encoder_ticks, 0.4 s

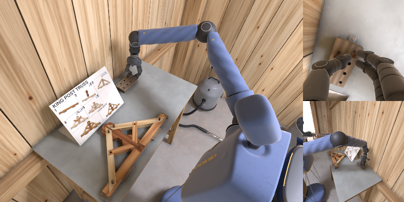R joints 119 29 -132 77 -68 30 -72, 924 -311 72, 0 1 -100, -89 -46 0, 11, tips 0 -17 177, 15 16 178, -15 16 178. Torso joints 648. Base. Camera 192 523 1024, 36 -56 -74, -78 -62 10
3396,2375,550,2930,1269,2385,1230,11,0,-17,177,15,16,178,-15,16,178,648,0,0,2048

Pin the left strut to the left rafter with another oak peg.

3392,2378,554,2932,1269,2379,1231,0,0,-15,176,15,12,178,-15,8,178,648,0,0,2048
